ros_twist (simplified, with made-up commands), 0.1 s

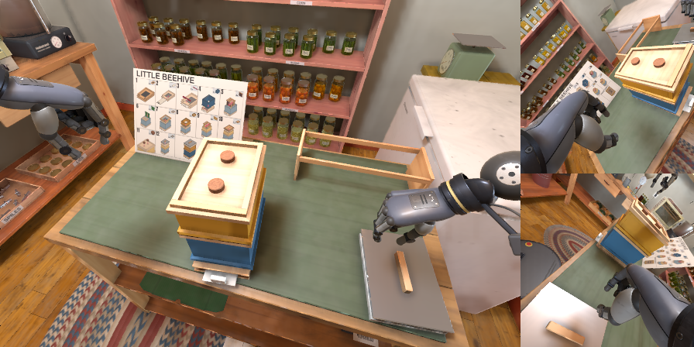R 343 -305 968, 1 -1 -100, 28 96 -1, 16, tips 15 25 124, 15 69 126, 6 44 74, -10 40 66, -21 39 59. L 500 261 1144, 0 0 -100, -71 71 0, 21, tips 15 -21 124, 15 -72 126, 6 -43 74, -10 -40 66, -21 -39 59. Base. Camera 130 -8 1419, 69 -8 -72, -11 -99 0

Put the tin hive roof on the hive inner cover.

right_twist: {linear: {x: -0.062, y: -0.148, z: -0.186}, angular: {x: 0.00, y: 0.00, z: 0.00}}
right_gripper: {position: 0.016}
right_thumb: {thumb_x: 0.000, thumb_y: 0.000, thumb_z: 0.000}
right_index: {index_x: 0.000, index_y: 0.000, index_z: 0.000}
right_middle: {middle_x: 0.000, middle_y: 0.000, middle_z: 0.000}
right_ring: {ring_x: 0.000, ring_y: 0.000, ring_z: 0.000}
right_little: {little_x: 0.000, little_y: 0.000, little_z: 0.000}
left_twist: {linear: {x: 0.000, y: 0.000, z: 0.000}, angular: {x: 0.00, y: 0.00, z: 0.00}}
left_gripper: {position: 0.021}
left_thumb: {thumb_x: 0.000, thumb_y: 0.000, thumb_z: 0.000}
left_index: {index_x: 0.000, index_y: 0.000, index_z: 0.000}
left_middle: {middle_x: 0.000, middle_y: 0.000, middle_z: 0.000}
left_ring: {ring_x: 0.000, ring_y: 0.000, ring_z: 0.000}
left_little: {little_x: 0.000, little_y: 0.000, little_z: 0.000}
cmd_vel: {linear: {x: 0.000, y: 0.000}, angular: {z: 0.00}}
